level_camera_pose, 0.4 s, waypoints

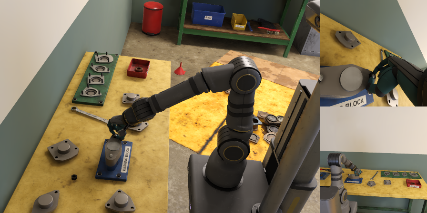R -75 771 866, -2 100 2, -71 -3 71, 5, tips 15 28 90, 15 53 91, 6 37 58. Base. Camera 836, 6 58 81, 99 -11 0
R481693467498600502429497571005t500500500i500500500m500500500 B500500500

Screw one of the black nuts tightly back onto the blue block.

R481693467499600503460497592000t504522485i505480487m500500495
